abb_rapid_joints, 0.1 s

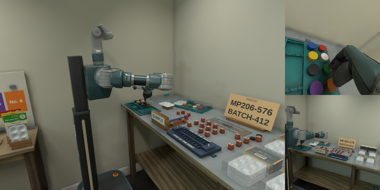R joints 84 29 -105 113 41 -31 53, 458 141 53, 7 27 -96, 49 83 27, 0, tips 21 44 81, 17 49 123, 6 44 74, -10 40 66, -22 39 60. Torso joints 629. Base. Camera -199 -1186 488, 42 87 -25, 90 -44 -4
MoveAbsJ [84.3,28.8,-104.9,113.1,40.8,-30.5,52.5], vmax, fine, tool0;
g_MoveTo 0.0;
Set_thumb [21.2,43.9,81.1];
Set_index [17.2,49.1,123.2];
Set_middle [5.8,43.8,74.3];
Set_ring [-9.8,40.0,66.2];
Set_little [-22.1,38.9,59.6];
Set_torso [629.0];
Set_base [0.0,0.0,0.0];

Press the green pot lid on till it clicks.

MoveAbsJ [82.7,28.6,-104.8,112.6,39.2,-30.5,52.7], vmax, fine, tool0;
Set_thumb [21.3,44.0,81.2];
Set_index [16.8,49.5,123.1];
Set_middle [6.1,43.2,75.0];
Set_ring [-9.9,40.0,66.1];
Set_little [-22.3,38.8,60.0];
